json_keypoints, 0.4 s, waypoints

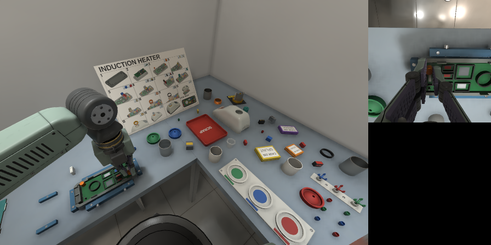R 502 74 53, 0 0 -100, -27 96 0, 9. Base. Camera 234 -27 467, 69 -24 -68, -32 -95 0
{"arm": {"points": [502.1, 73.9, 173.4, 505.6, 60.2, 53.4, 497.9, 87.9, 53.5]}, "base": [0.0, 0.0, 0.000]}

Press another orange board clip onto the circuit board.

{"arm": {"points": [502.1, 73.9, 164.8, 504.4, 64.4, 44.8, 499.1, 83.7, 44.8]}, "base": [-0.1, -0.1, 0.000]}
